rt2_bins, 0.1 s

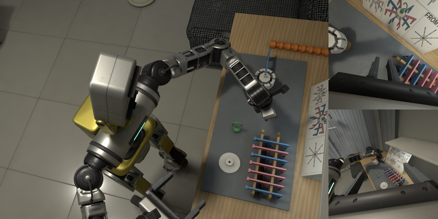R 374 -117 512, 23 93 -29, 97 -21 10, 110. L 470 361 165, 28 23 -93, 63 -78 0, 22. Base. Camera 543 -226 1443, -33 28 -90, 85 50 -16

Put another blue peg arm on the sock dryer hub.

0 128 128 128 128 128 128 0 136 111 125 128 129 108 204 128 128 128
